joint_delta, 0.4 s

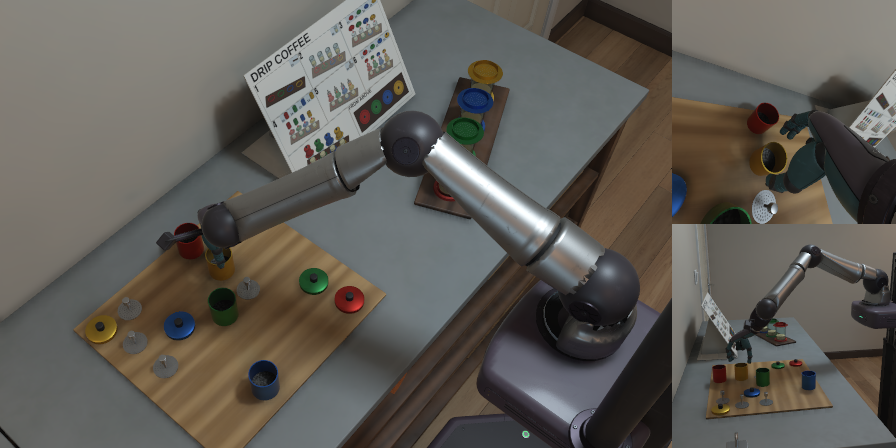R joints -8 70 35 62 -83 57 99, 708 213 952, 0 0 -100, 86 -51 0, 66, tips 15 6 125, 24 87 125, 7 88 125, -10 40 66, -21 40 59. Torso joints 805. Base. Camera -35 720 2180, 39 -46 -80, -76 -65 0

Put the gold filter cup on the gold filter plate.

R499505496501496494507501t500500500i500500500m500500500r500500500l500500500 B500500500
